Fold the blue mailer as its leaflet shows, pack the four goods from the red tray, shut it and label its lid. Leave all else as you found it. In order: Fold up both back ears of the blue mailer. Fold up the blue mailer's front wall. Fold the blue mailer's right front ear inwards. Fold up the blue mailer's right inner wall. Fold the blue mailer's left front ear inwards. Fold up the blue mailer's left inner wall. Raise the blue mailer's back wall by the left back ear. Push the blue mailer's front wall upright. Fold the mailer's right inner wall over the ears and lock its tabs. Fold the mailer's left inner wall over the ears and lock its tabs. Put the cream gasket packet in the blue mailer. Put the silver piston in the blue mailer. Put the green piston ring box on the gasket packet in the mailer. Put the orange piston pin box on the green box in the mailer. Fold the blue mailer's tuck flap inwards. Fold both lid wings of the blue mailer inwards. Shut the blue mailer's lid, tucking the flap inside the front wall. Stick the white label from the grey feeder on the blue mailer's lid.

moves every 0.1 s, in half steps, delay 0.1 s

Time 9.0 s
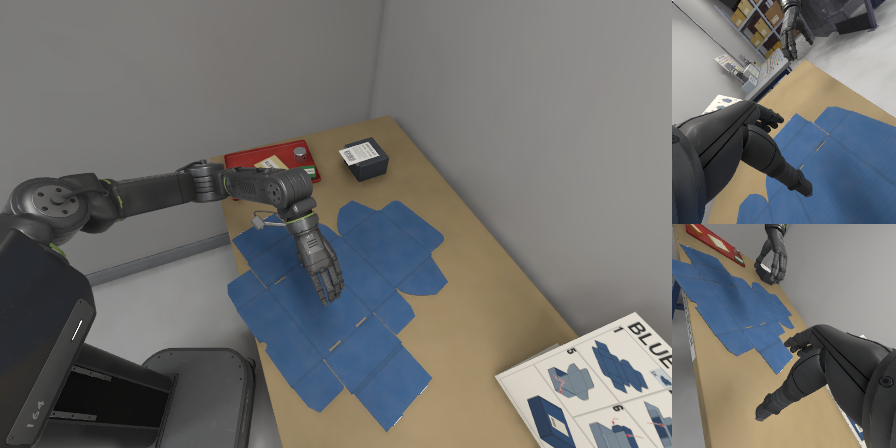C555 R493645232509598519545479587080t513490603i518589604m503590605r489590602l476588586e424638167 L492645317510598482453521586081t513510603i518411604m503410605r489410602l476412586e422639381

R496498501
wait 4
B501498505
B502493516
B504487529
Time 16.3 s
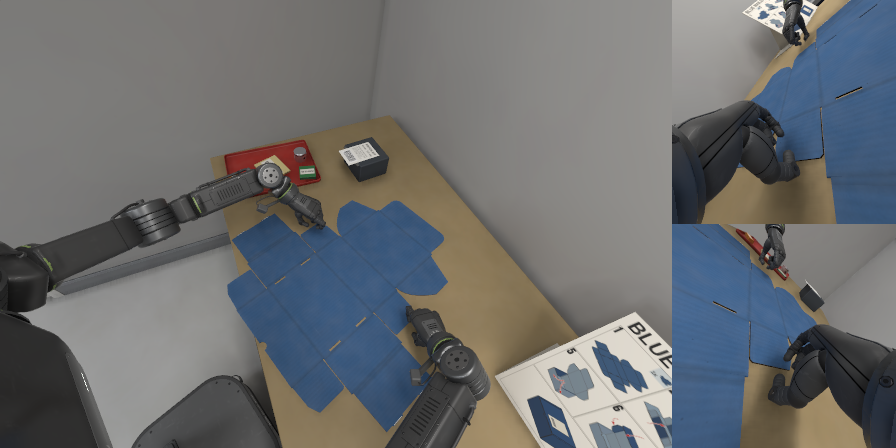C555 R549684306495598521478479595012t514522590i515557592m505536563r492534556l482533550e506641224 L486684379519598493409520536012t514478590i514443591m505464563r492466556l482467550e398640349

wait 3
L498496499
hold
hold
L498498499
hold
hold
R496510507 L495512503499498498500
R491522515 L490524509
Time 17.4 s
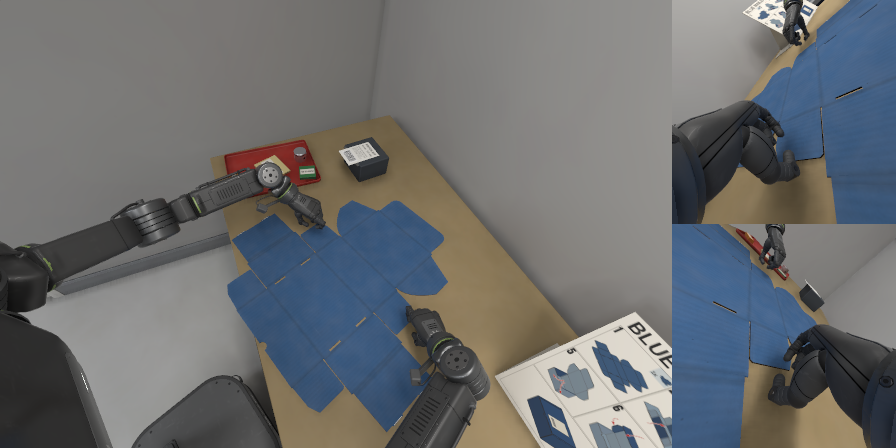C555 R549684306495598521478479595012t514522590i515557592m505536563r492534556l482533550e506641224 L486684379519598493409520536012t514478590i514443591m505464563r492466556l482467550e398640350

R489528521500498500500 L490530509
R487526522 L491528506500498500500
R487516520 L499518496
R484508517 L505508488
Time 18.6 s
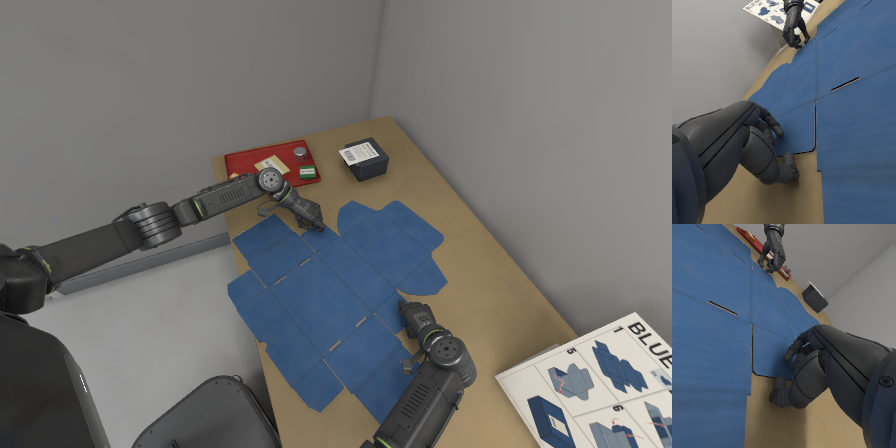C555 R546688312494597522477478595013t513520591i515557592m505536563r492534556l482533550e504641230 L486688379521598492409522534014t513480591i514443591m505464563r492466556l482467550e399641348

R494484502519500516500t504503500 L502480493481500484500t503496499
R494478502519500518500 L500476494481500482500
R492472502516500512500t504505498 L501470489t503494497
R489466505t505506497 L505468486492500492500
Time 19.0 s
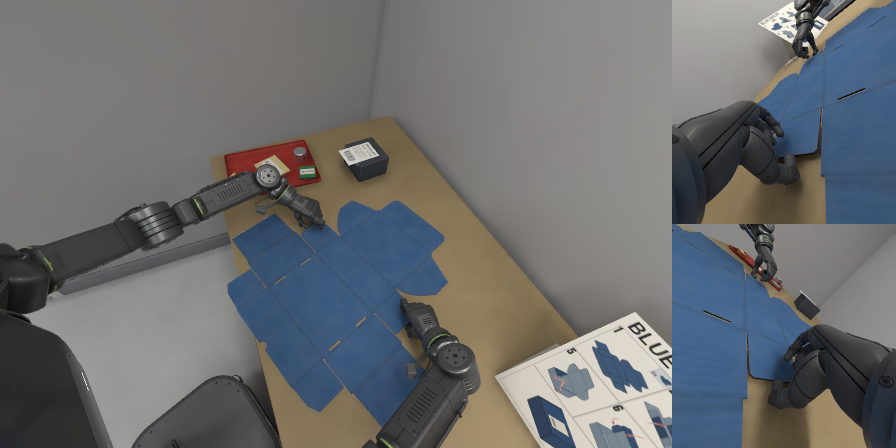C555 R546686312486594530479467592016t513518593i515557592m505536563r492534556l482533550e504642231 L486685379529594482411533531015t513481592i514443591m505464563r492466556l482467550e399641348

R486462510505498503500t505507496 L510462483497502497500t504493497
R481458515502496501500t505508496 L513458478499506496500t505493497
R475454523504492501500t505508497 L520454472499510496500t505492497
R468452529504488501500t505508497 L526454464498512494500
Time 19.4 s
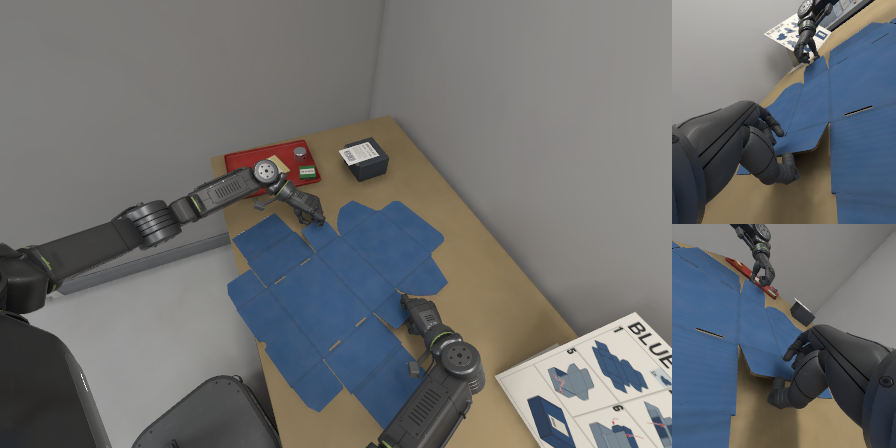C555 R545679313484593533478464591014t514520590i515557592m505536563r492534556l482533550e504641230 L487679377531593480412536532013t513479589i514443591m505464563r492466556l482467550e398641349

R458454538508486500500 L534454456498514492500t505494499
R452458546511484501500t504506500 L540456448497516490500e526488495
R445464551513484501500e493494531 L545464441497516490500t503499502
R442474554513482501500t502500503e489492538 L547474436497518488500
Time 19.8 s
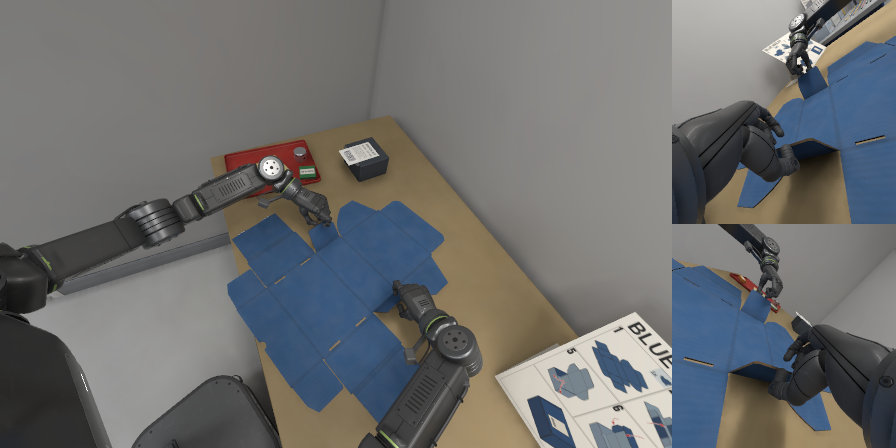C555 R539671320481592535471461587006t517528586i515557592m505536563r492534556l482533550e504640232 L493671371533592477417539539007t517473587i514443591m505464563r492466556l482467550e401639348

R440488557513482501500t500497504e485490545 L549488434497518488500t500503503
R442502556513484503500t499496504 L549502436496518486500t500504504
R447522551511486503500t498495503 L545524443497514488500t499505504
R454540545511490503500t498494503 L539542451495510489500t498505503
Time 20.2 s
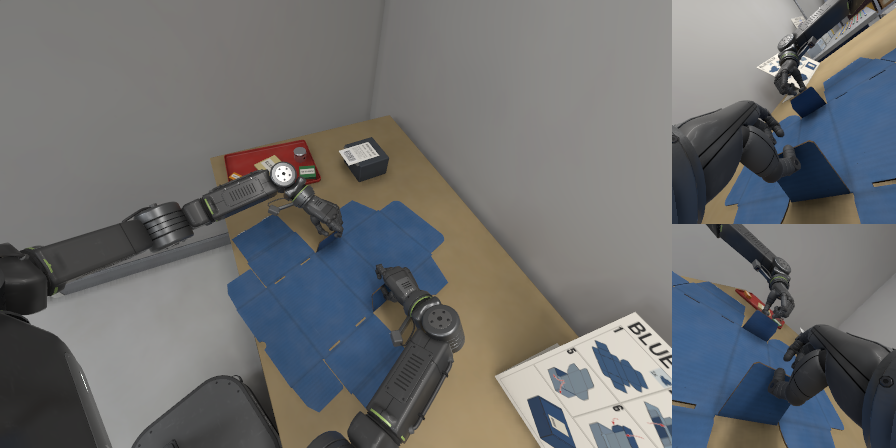C555 R529670329476589539463454581006t517527589i515557592m505536563r492534556l482533550e502639238 L502670361536589472424546546008t517474589i514443591m505464563r492466556l482467550e407638345

R463554534511494503500t498494502 L529556461496504491500t498505502
R472558526509498504500t498495501 L521556470496502491500t498503501
R481554513507500504500 L511552480496500493500t498502500
R487544507505500503500 L507544486497500495500
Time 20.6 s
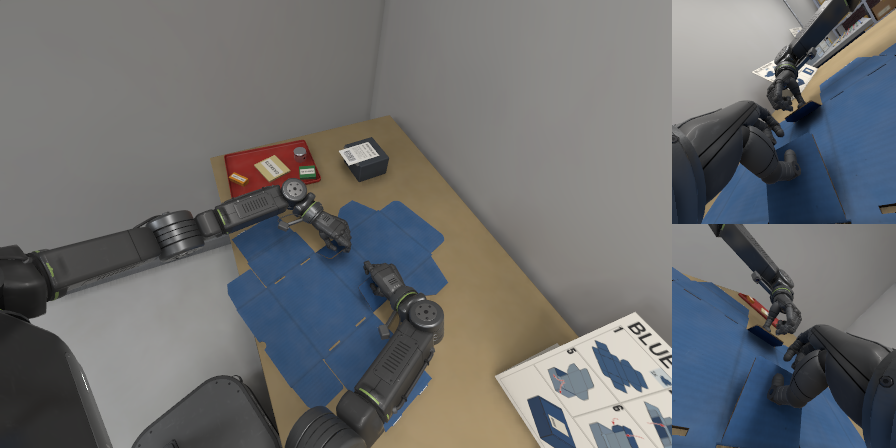C555 R524678336473586544462449577013t515521591i515557592m505536563r492534556l482533550e498639246 L507678355540586468428551547012t515478592i514443591m505464563r492466556l482467550e415638340

R492528502t499499500 L502528491
Lt499501500
hold
Rt499500500
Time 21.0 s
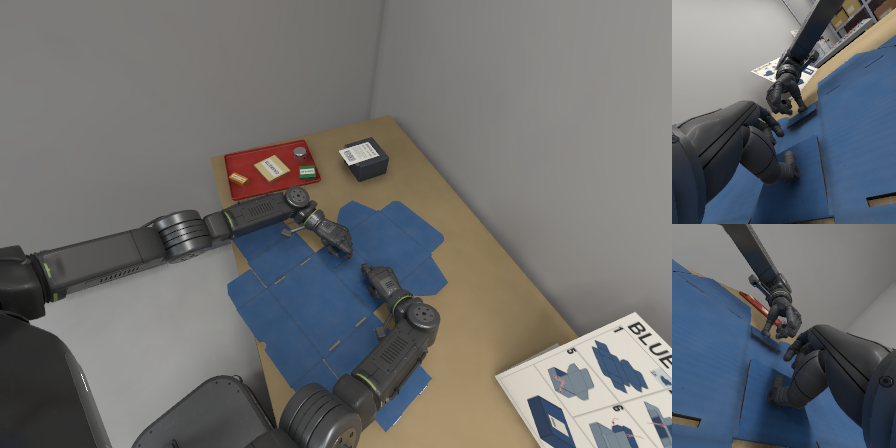C555 R523683337472585545462447576013t514520591i515557592m505536563r492534556l482533550e496633254 L508683354541585467429553546013t514479591i514443591m505464563r492466556l482467550e422634337

Rt499501500
R497496495t499501499 L496494499
R501474489498500499500t499501499 L491472504502500501500t500500499
R508450481495500497500 L484450510503500505500
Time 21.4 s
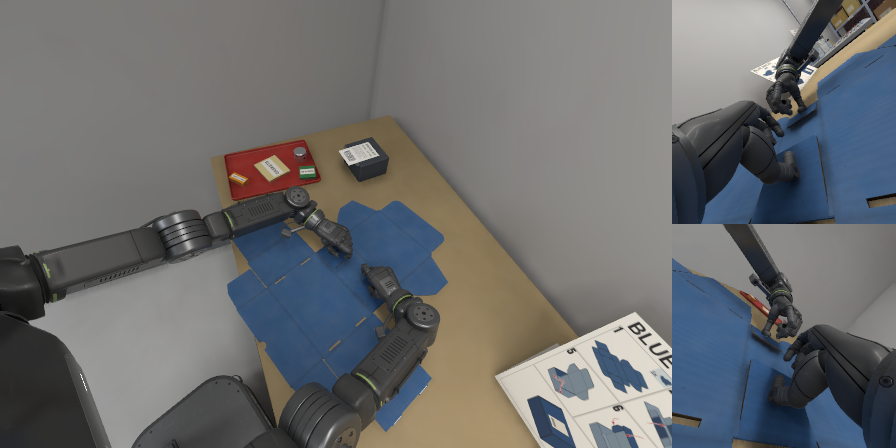C555 R523683336472585545462448576013t514521591i515557592m505536563r492534556l482533550e496633254 L508683354541585467429553546013t514479591i514443591m505464563r492466556l482467550e422634337

R517434471493502496500 L472434520506498509500t500499499
R523430461491504496500t500501500 L464430528506496509500
R527430460491506496500 L463430532504494509500
R526432464491508498500 L466434529502492508500
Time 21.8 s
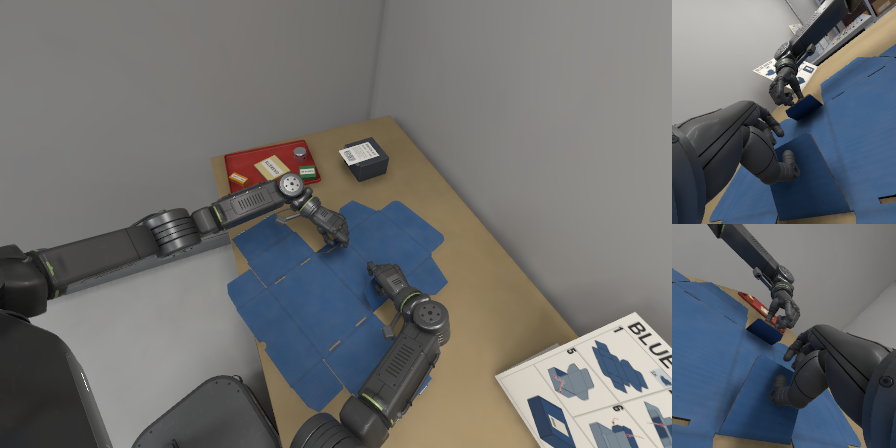C555 R527673332475588541462452579012t513522590i515557592m505536563r492534556l482533550e499639244 L504673358537588471426547547012t514478590i514443591m505464563r492466556l482467550e412639342

R519448477t501500500 L478450520
R509470485
hold
L498496499
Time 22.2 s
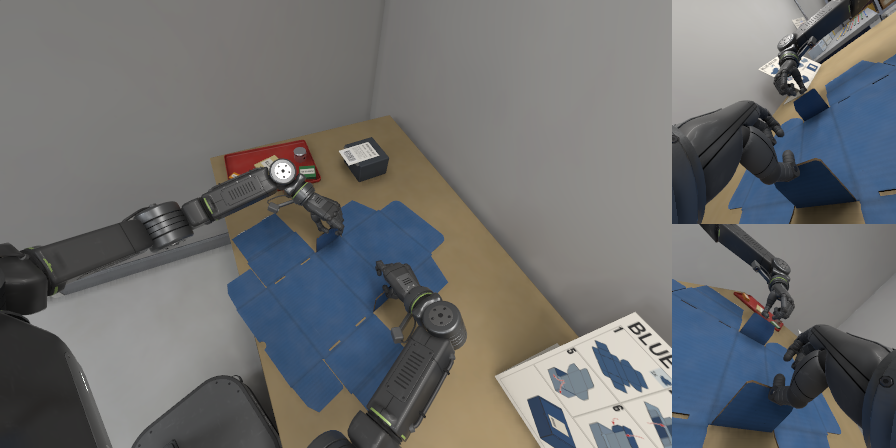C555 R530666329476589539464455582012t514522590i515557592m505536563r492534556l482533550e502639238 L501666362536589472423545545012t514478590i514443591m505464563r492466556l482467550e407638346

hold
hold
hold
R465488484495508497500t500498500i500502500e502526454 L496494478508504506500t500503500i499497500
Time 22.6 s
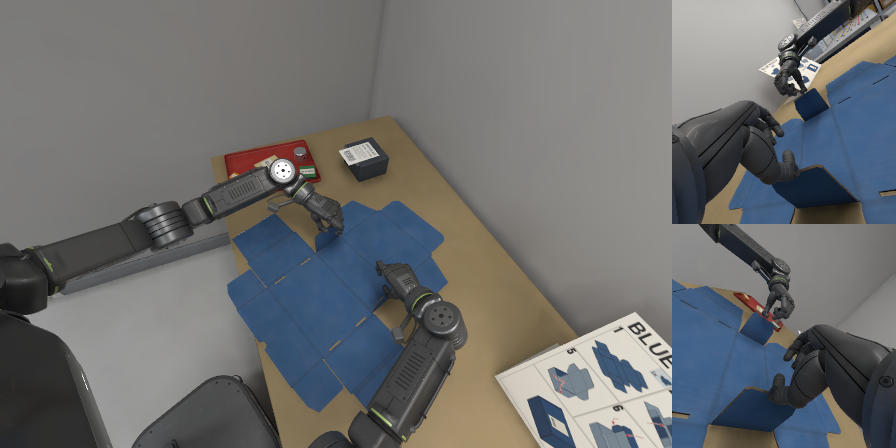C555 R530666328476589539464455582012t514522590i515557592m505536563r492534556l482533550e502639238 L501666362536589472423545545012t514478590i514443591m505464563r492466556l482467550e407638346

R429482467488518495500t499492500i499508500 L493492458516508514500t500509502i499492500
R387488449484526494500t497487502i498513500 L493488442522512519500t499513502i499487501e490494509
R362500437480532495500t498490501 L491488434523512523500t499514507i499484508
R348512432480534495500t499494500 L492488436523512523500t499514510i499483513
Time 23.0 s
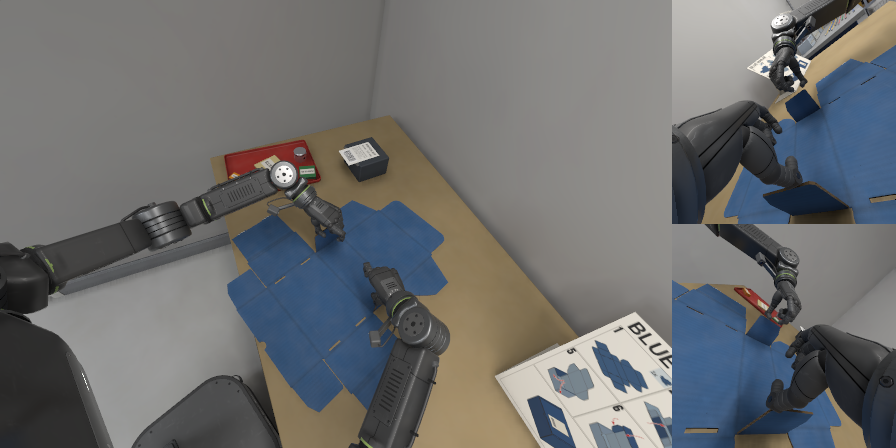C555 R520664323483592535472462588025t513513591i513566592m505536563r492534556l482533550e503645226 L500665356528594479422535552027t513488592i513434592m505464563r492466556l482467550e405639346

R344518433481534497500 L494494436521514524500t500516512i500486512e508478508
R346518433481534497500 L500520428524516527500t501512508i500492506e521476503
R347518434478534495500e462544456 L505548422526520530500e537480490
R349518434478536495500 L508576428526518528500t500503500i500499500
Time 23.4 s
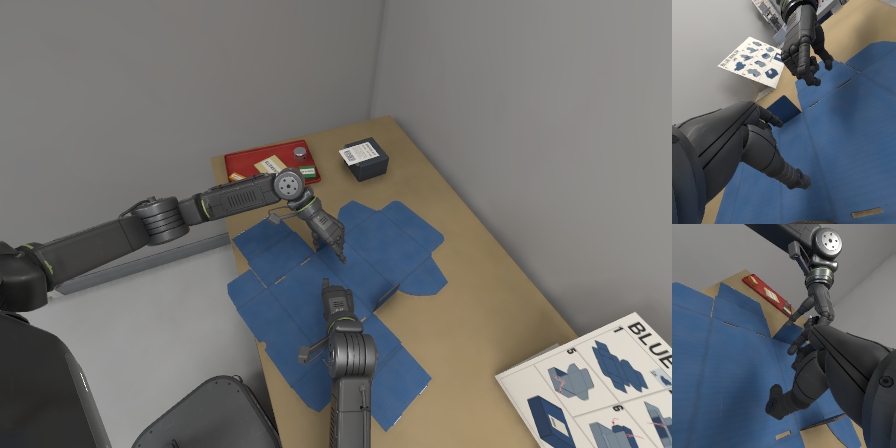C555 R495667312493596526489473596031t512510591i513570592m505536563r492534556l482533550e500652209 L499666345513599490423516561053t513505605i513416605m505464563r492466556l482467550e406636348

R351520435478536495500e466534494 L506586445520514522500
R362520439480534495500e485514506 L504586466512508513500t499501500
R379526447482530494500e502498516 L500576484
R415540460487520497500e511490510 L498560494
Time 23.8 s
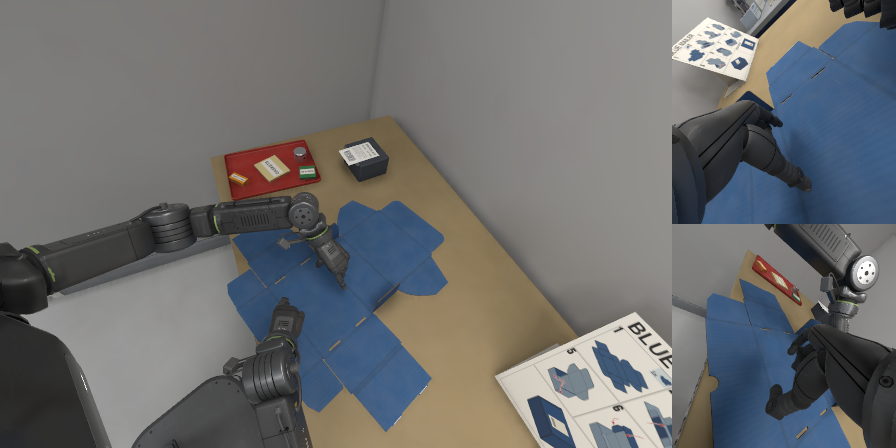C555 R472671301500599515508485599031t512510591i513570592m505536563r492534556l482533550e494658206 L500680337500600500427500568055t513507604i513415605m505464563r492466556l482467550e411636344

R450554474e512488497 L498542499
R475562482e504496483 L499530498
R484560488e494504479 L499524498
R492544492 L498524499
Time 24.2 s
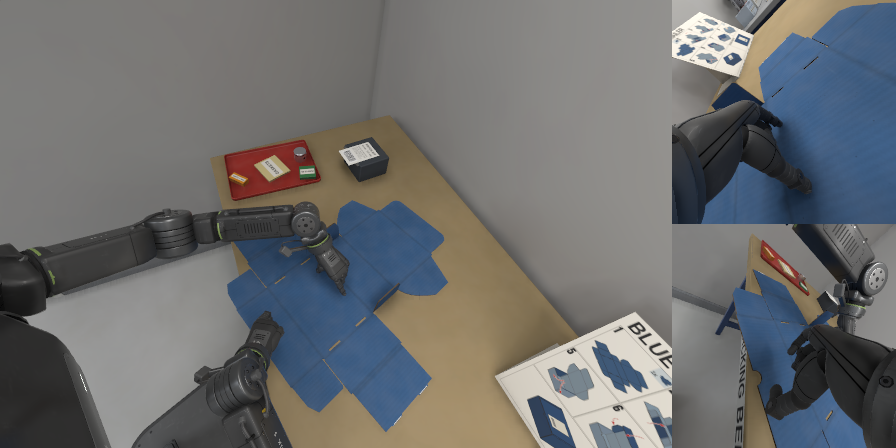C555 R463679297502599511514489598031t512510591i513570592m505536563r492534556l482533550e495657206 L500686336500600500427500568056t513508604i512415605m505464563r492466556l482467550e412638342

hold
Lt501498501i501499500
Lt501497501
Li501498500
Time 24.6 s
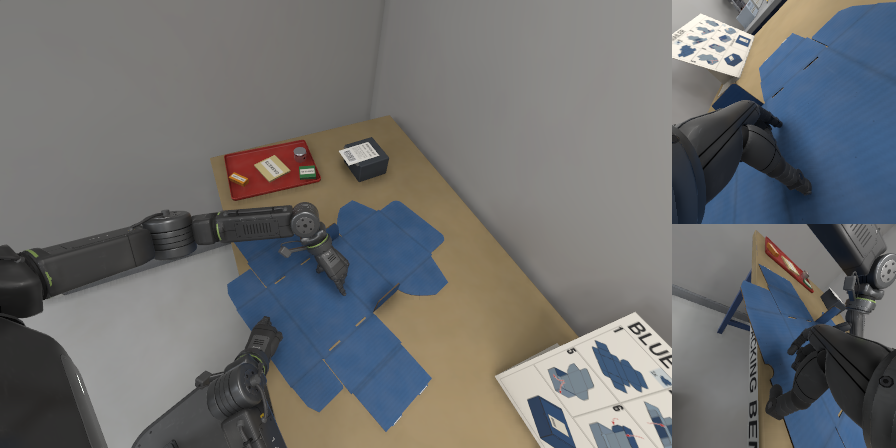C555 R462684296501599511514489598031t512510591i513570592m505536563r492534556l482533550e494657203 L500686336501600500427501568057t512509604i512415605m505464563r492466556l482467550e413639341

Li501500500
Lt500494502i500505502m500500499r500500499
Lt500489502i500510502m500500497r500500497l501499498
Lt500487503i500511502
R502500501 Lm500500497
R505500503 Lt501490503i501510502m500500497r500500498l501500498
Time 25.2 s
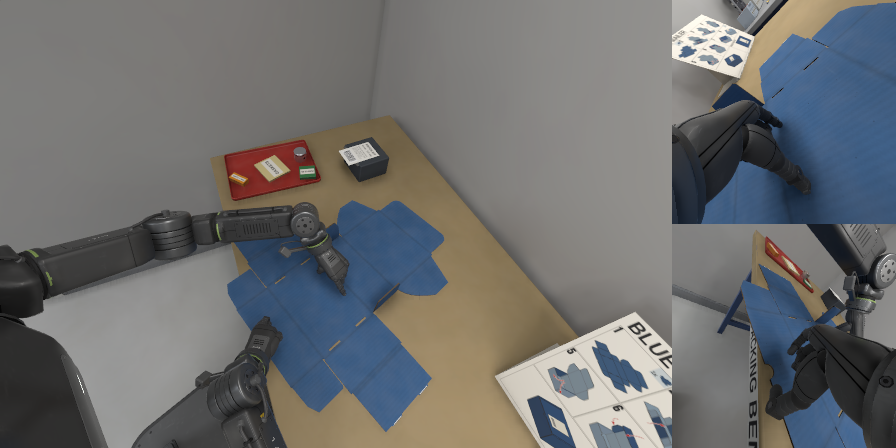C555 R462684296501599511514489598031t512510591i513570592m505536563r492534556l482533550e494657203 L500686336501600499427501568055t512507604i512416605m505464561r492466554l482467548e413639341

Li501509502r500500498
Lt501491502m500500497r500500498l500500498
Lt501492502i501508502r500500498l500500498
Li501507502m500500497r500500498
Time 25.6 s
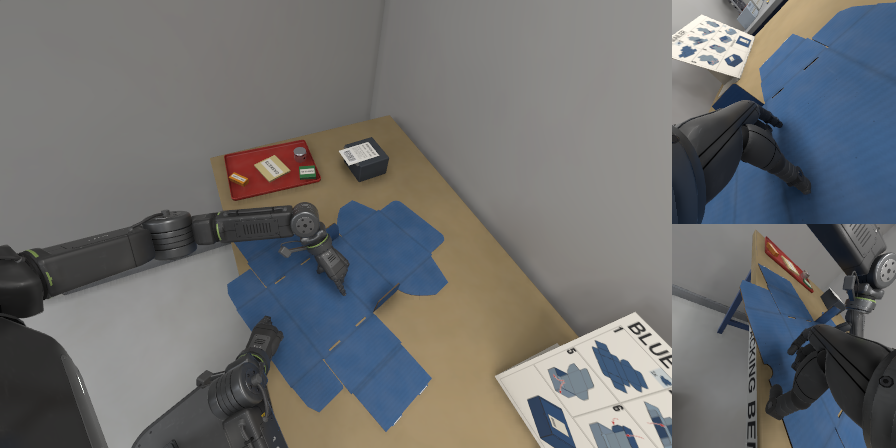C555 R463684296501599511514489598031t512510591i513570592m505536563r492534556l482533550e494657204 L500686336501600499427501568056t512508604i512416605m505463557r492466552l483467546e413639341

Li501506502r500499498l500499498
Lt501493502i501504501m500499499l500499499
R501508502 Lt500495501i500502500m500500501r500499500l500500501
R499522502 Lt500496501i500501500m500500503r500500502
R499532504500502500500 Lt500494502i500502501l500501503
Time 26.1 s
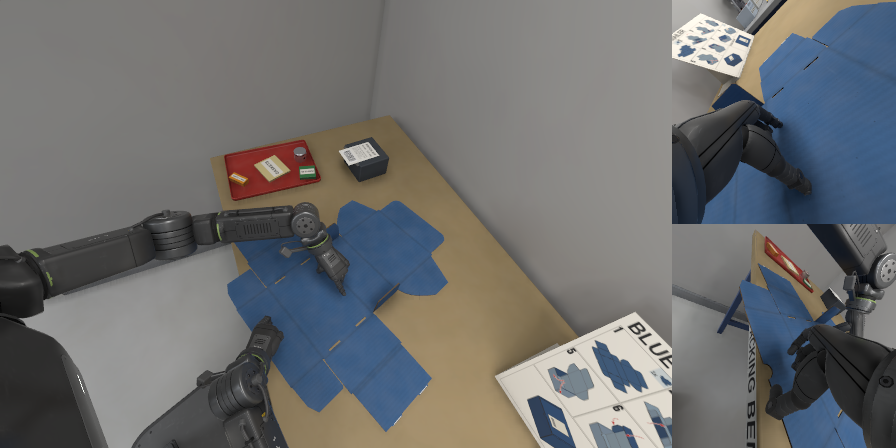C555 R463684296501599511514489598031t512510591i513570592m505536563r492534556l482533550e494657203 L500686336501600500427501568056t512509604i512417605m505463555r492466549l482466544e413639341

R502532506 Lt501491502i501505501l500500501
R506524509 Lt501493502i501503501r500499500
R513514511 Lt501492502i501505501
R516508512 Lt501490502i501509502m500500498r500499498l500500499
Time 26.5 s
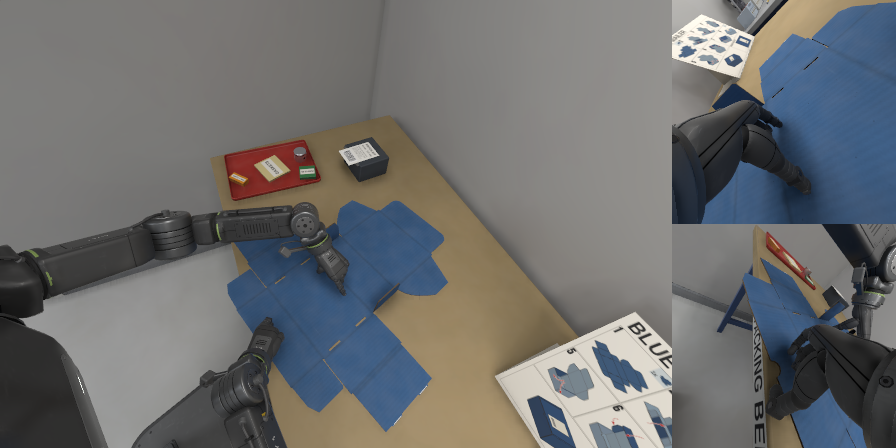C555 R462688297502599511515489598031t512510591i513570592m505536563r492534556l482533550e493659203 L500686336501600500427501568056t512508604i512415605m505463558r492466551l482466546e413639341

R518508514t500499500 Ll500499498
Lt501490502i501508502m500500497r499500498
R510508508 Lt501492502i501505501m500499498
R507508504502500499500 Lt501494502i501504501m500499500l501500500
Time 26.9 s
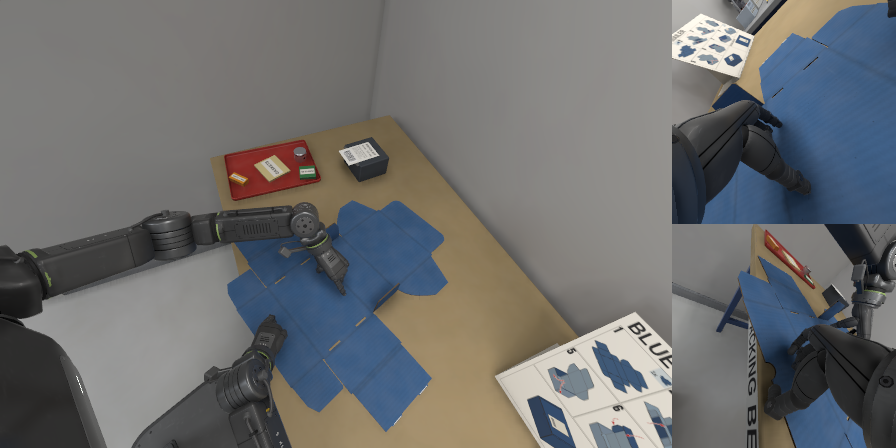C555 R464688299502599510515490598032t514508591i513570592m505536563r492534556l482533550e493658204 L500686336501600500427501568057t512508604i512415605m505463556r492465549l482465545e413639341

R507506504503500497500t497501500 Lt501495502i501503501m500500502r500500501l501501501
R505502503508500492500 Lt501496501i501502501m500501503r500500502l501501502
R505496503511500487500 Lm500501503r500501503l500501502
R505490503516500483500t496502500 Li501501500m500500503r500501503l500501502
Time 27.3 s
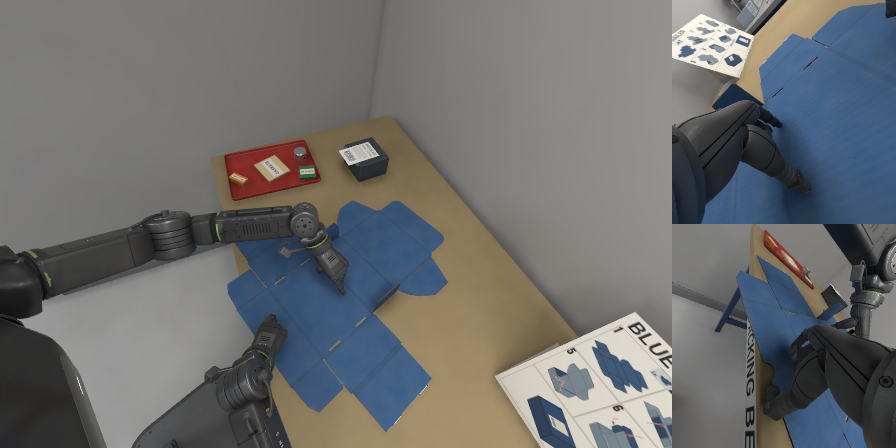C555 R464688299503599511515488598033t515508591i513570592m505536563r492534556l482533550e493659204 L500686336501600500427501568056t511508604i511415605m505463556r491465550l482466545e413639341

R504484501521498478500t495502500 Lt501497501l500501502
R504480501525498475500t494503499 Li501500500m500500502r500500502
R502478501524500473500
R505476503519500478500t493504498 Lm500500501l500500501
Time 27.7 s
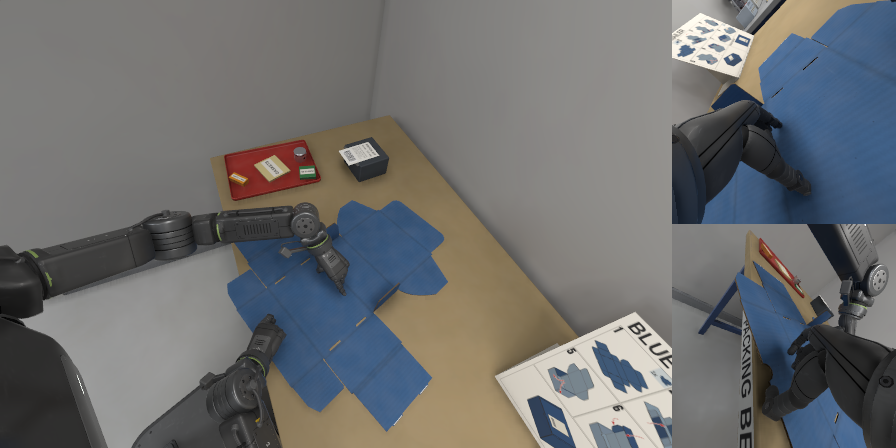C555 R465686299514597521513477596033t515507592i513570592m505536563r492534556l482533550e491660201 L500686336501600500427501568057t512509604i511416605m505463559r491466553l482467548e413639341

R506474507t493505498 Lt501497501m500500501r500500501
R511470510t493505498 Lt501495502i502501501
R511468512t498502499 Lt502490503i502506502
R513462511t503499500e520486520 Lt501485503i502512502m500500497r500500498l501499498
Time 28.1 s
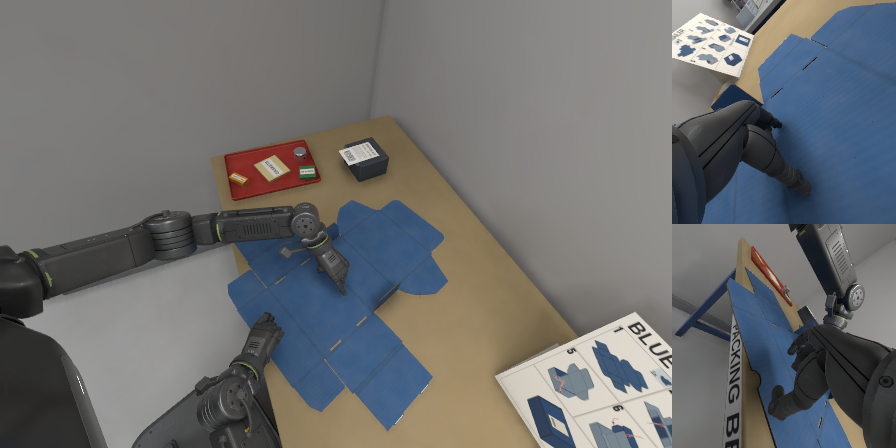C555 R466681300523593529510468594029t509511590i513570592m505536563r492534556l482533550e490661200 L500686336501600500427501568057t512509604i511416605m505463561r491466554l482467549e413639341

R518456514t504498501e523482523 Lt501485503i501513503
R524452521499496498500e530476527
R530448529499490498500e535468532 Lt501488503i502512503m500500497r500500498l500500498
R528456528497488497500 Lr500500498
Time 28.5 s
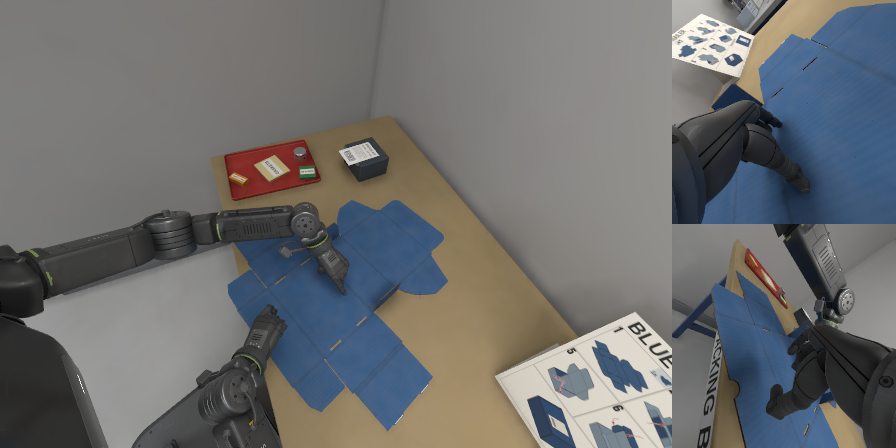C555 R468674302523593529510468594030t512510591i513570592m505536563r492534556l482533550e493658204 L500686336501600500427501568054t512507604i511416605m505463558r491466552l482466547e413639341

R522472519 Lm500500497r500500498l500500498
Lr500500498l500499498
hold
Lt501486503i501511502m500499498r500499498l500499498
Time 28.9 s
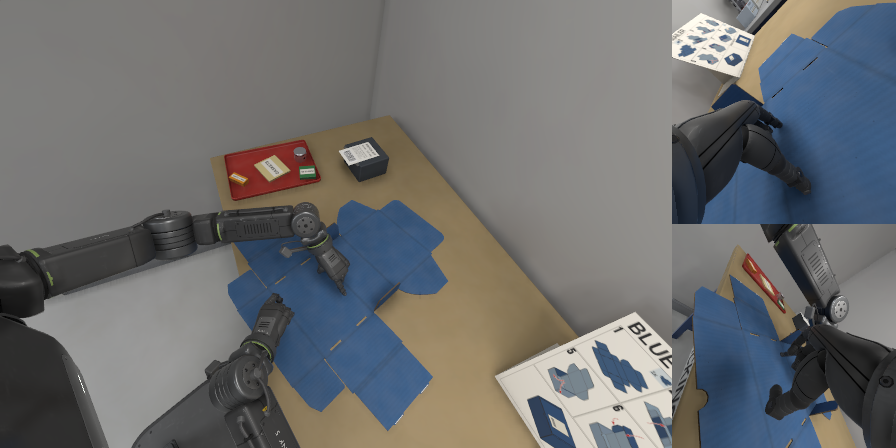C555 R472669305523593529504469595031t512510591i513570592m505536563r492534556l482533550e498654207 L500686336501600500427501568055t512508604i512416605m505463555r491466550l482466545e413639341

hold
Lt501488503i501509502
Li501508502r500499499
Lt501487503i502509502
R498502501 Lr500499499
Lt501487503
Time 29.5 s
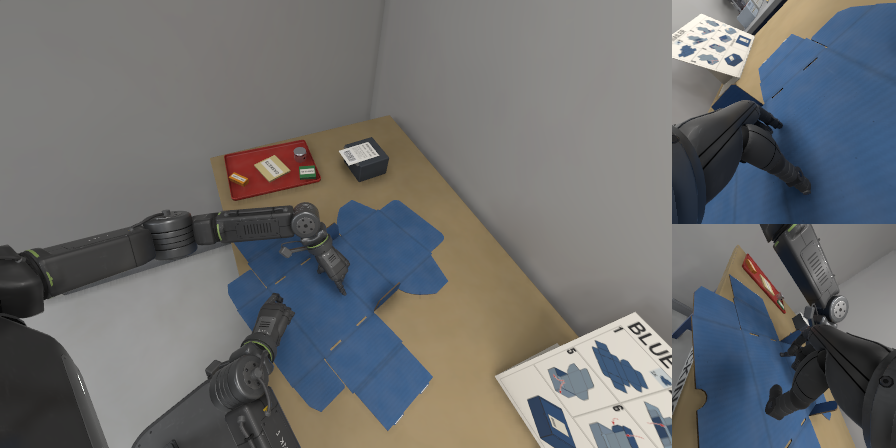C555 R472669305523593529504469595031t512510591i513570592m505536563r492534556l482533550e498654207 L500686336501600500427501568055t512508604i511417605m505462553r492465547l482465543e413639341

Lt501487503
hold
hold
R484510486488504516500
R467518469475508531500
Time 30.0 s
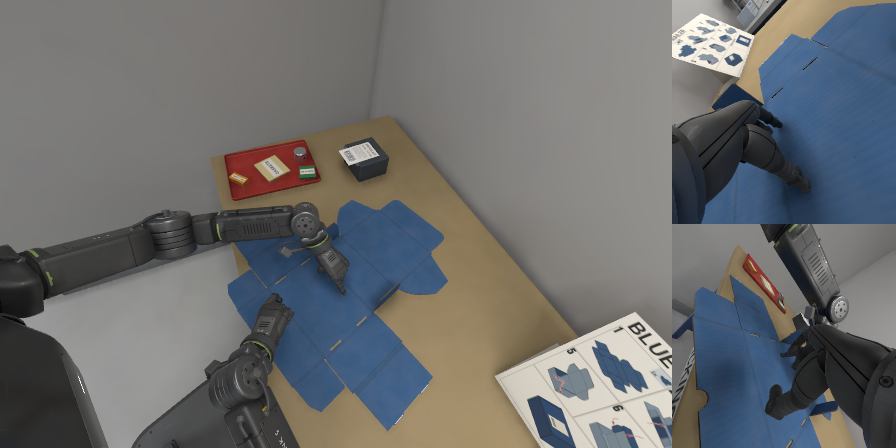C555 R471669305522593529504469595031t512510591i513570592m505536563r492534556l482533550e498654207 L500686336501600500427501568055t512507604i512416605m505462553r492464547l482465543e413639341

R459530461469510539500
R461536463470508535500e501500504
R470546473479506524500e505492497
R480552480e503494489
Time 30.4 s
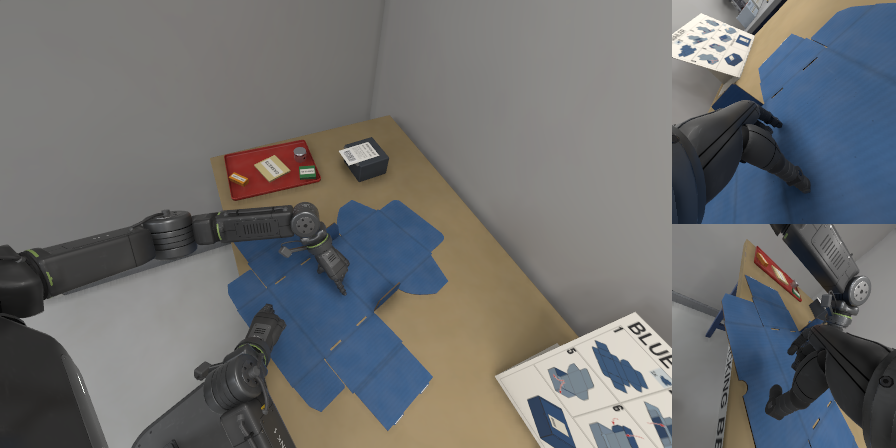C555 R465674299505599514513486598031t512510591i513570592m505536563r492534556l482533550e497655208 L500686336501600500427501568055t512507604i512416605m505462553r492464547l482465543e413639341

R486556487
R491550490
R494534493
hold
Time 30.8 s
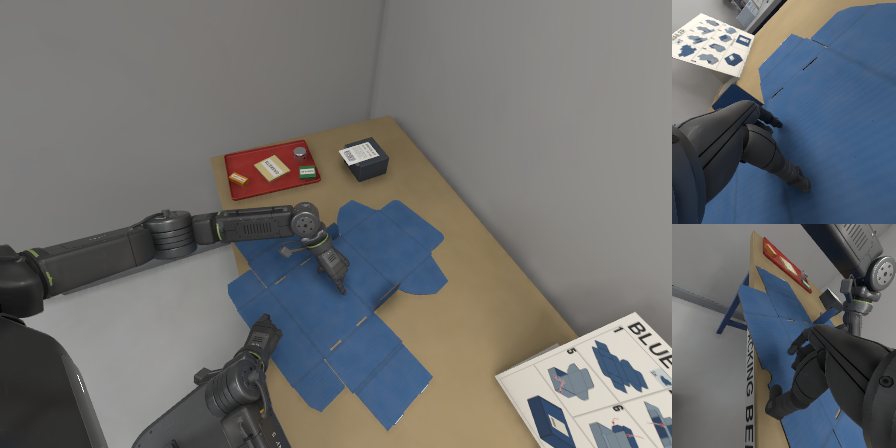C555 R462682297501599510515489598031t512510591i513570592m505536563r492534556l482533550e496655206 L500686336501600500427501568055t512507604i512416605m505462553r492464547l482465543e413638341

R500508500
hold
hold
hold
